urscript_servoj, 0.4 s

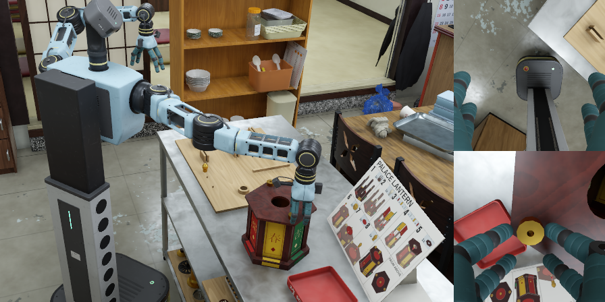R joints 84 118 -87 42 -87 91 80, 11 -794 210, 0 0 -100, 92 40 0, 30, tips 18 -23 131, 19 23 131, -19 22 131, -19 -22 131. L joints 119 32 -96 97 -65 96 -25, 440 92 354, 0 0 -100, 0 -100 0, 112, tips 19 66 131, 19 -66 131, -19 -66 131, -19 66 131. Torso joints 725. Base. Camera -1129 -1136 1126, 76 40 -52, 49 -87 5
servoj([1.4690, 2.0655, -1.5122, 0.7277, -1.5121, 1.5871, 1.3939]) # right
rq_move(187) # right
set_thumb([0.018, -0.023, 0.131]) # right
set_index([0.019, 0.023, 0.131]) # right
set_middle([-0.019, 0.022, 0.131]) # right
set_ring([-0.019, -0.022, 0.131]) # right
servoj([2.0687, 0.5541, -1.6745, 1.6859, -1.1316, 1.6834, -0.4360]) # left
rq_move(0) # left
set_thumb([0.019, 0.066, 0.131]) # left
set_index([0.019, -0.066, 0.131]) # left
set_middle([-0.019, -0.066, 0.131]) # left
set_ring([-0.019, 0.066, 0.131]) # left
set_torso([0.725])
set_base([0.000, 0.000, 0.0000])

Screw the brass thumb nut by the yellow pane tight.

servoj([1.4542, 2.1415, -1.5190, 0.9071, -1.4912, 1.5741, 0.4335]) # right
rq_move(184) # right
set_thumb([0.018, -0.024, 0.131]) # right
set_index([0.019, 0.024, 0.131]) # right
set_middle([-0.019, 0.023, 0.131]) # right
set_ring([-0.019, -0.023, 0.131]) # right
servoj([2.0693, 0.5537, -1.6740, 1.6849, -1.1312, 1.6837, -0.4363]) # left
set_base([0.000, 0.000, 0.0002])
